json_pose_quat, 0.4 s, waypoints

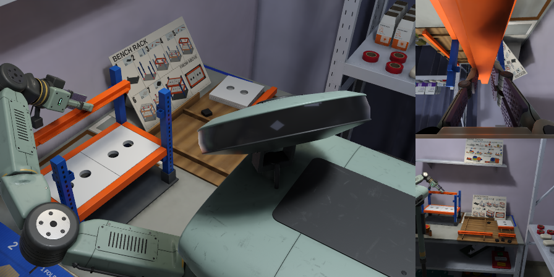R 765 -135 347, -3 -77 -64, 100 -4 0, 22. Base. Camera -53 509 1043, 42 -65 -63, -83 -56 2
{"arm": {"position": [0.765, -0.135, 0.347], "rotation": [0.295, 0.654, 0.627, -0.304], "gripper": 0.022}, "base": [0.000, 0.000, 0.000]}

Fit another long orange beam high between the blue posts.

{"arm": {"position": [0.784, -0.134, 0.353], "rotation": [0.297, 0.647, 0.634, -0.303], "gripper": 0.012}, "base": [0.000, -0.001, 0.000]}
